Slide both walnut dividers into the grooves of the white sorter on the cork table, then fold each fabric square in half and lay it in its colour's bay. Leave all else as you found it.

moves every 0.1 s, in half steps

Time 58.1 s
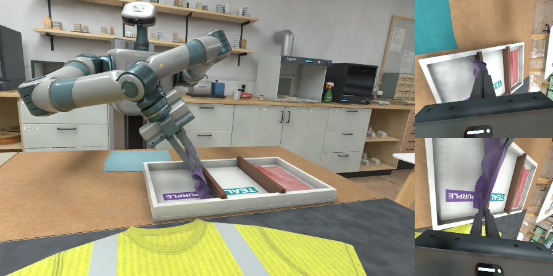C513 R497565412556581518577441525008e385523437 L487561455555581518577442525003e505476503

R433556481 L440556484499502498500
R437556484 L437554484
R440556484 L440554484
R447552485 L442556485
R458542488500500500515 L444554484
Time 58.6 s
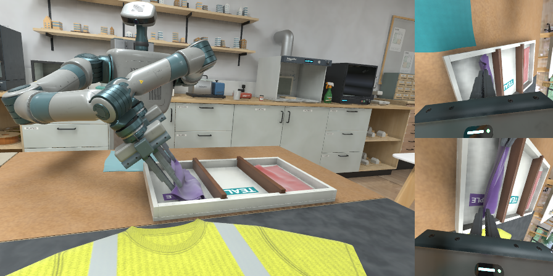C513 R484577408556581518577441525008e373530437 L474573451556581518577441524003e492486497

R474524493 L452548487
R488508499500500500506 L461538491500500500507
R496498502 L478522496
L488508499498500501510
L498498501
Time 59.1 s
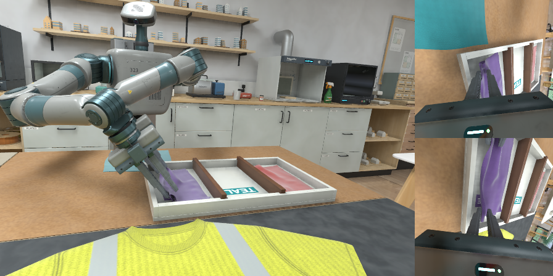C513 R481579407556581518577441525018e370532438 L468580449556581518577441524018e484493495

hold
hold
L501496502
hold
hold
hold
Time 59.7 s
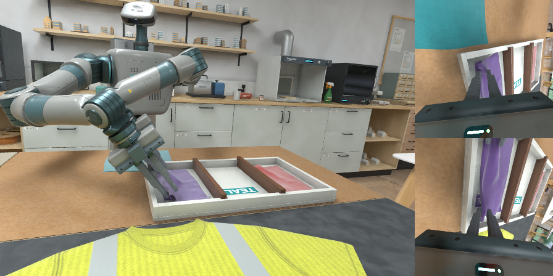C513 R481579407556581518577441525018e370532438 L468579449556581518577441525018e485493495

R502496504
R505496504 L503498505
R506496506
L505498504
hold
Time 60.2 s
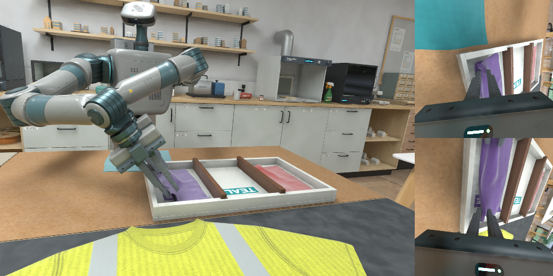C513 R482579408556581518577441525018e371532438 L468579450556581518577441525018e485493495

hold
hold
R493484499 L494486501
R485472497498502501500 L486472499e481490499
R478454493499502503500 L480452497499500503500e482474500
R472446499498502505500 L477442503498500505500e493464504
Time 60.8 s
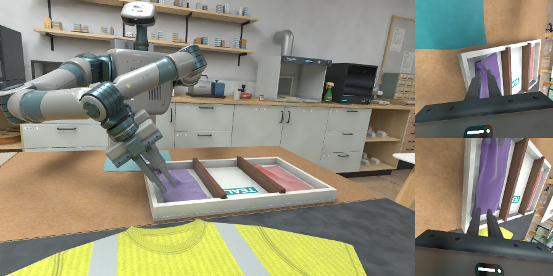C513 R479574407555581517578442524018e369530437 L466574449555581517578442525018e484490495

R465446528496500514500 L470448529498502513500e523458508
R459458563493502522510 L464464560494502519524e549458512
R450476594492502527500 L456480589494502523500e568460518
R445488610492504527510 L452492605493502526526e577470521
R441498615493504529500 L450502615494504528500e574480520
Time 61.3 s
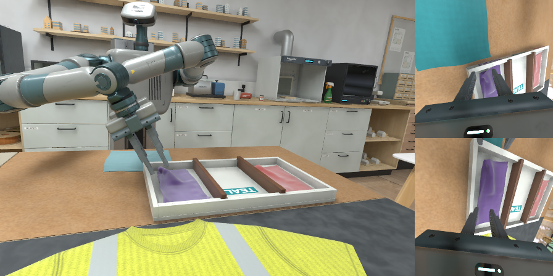C513 R470568422542590511586456525032e362523436 L458569463543589513586455525048e494481498

R439502616494504528505 L448508616493504529500e572486521
R442502617494502528500 L447514618495502530500e564496518
R440502618495502530505 L447518618495502530500
R440500618494502531500 L447520618495502530500
R440502618494504531508 L449520618494504528500
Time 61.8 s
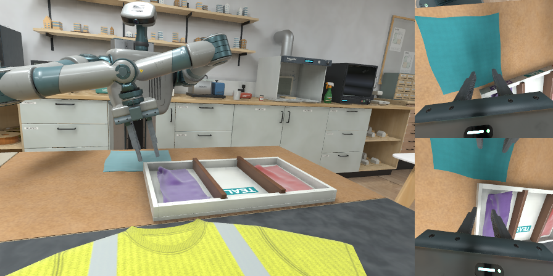C513 R457569446523597506594476524051e358518436 L447572487525597506594475524048e507479502

R441504619493504529500 L449520618494502528500
R442508617494504528500 L449520618494504528500
R444522611494502528500 L450520615494502528500
R448536602496502527500 L452518609496504527500
R459542581498502522500 L459516590496502522500
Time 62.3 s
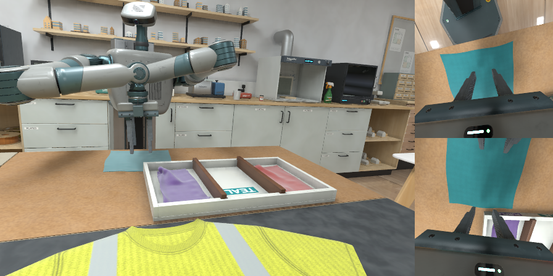C513 R445573469504600500597496522050e365517435 L436576511506600501597494523048e512483503

R472538558499502514500 L470510568498502517500
R486524533 L483506541
L492502520
hold
hold
hold
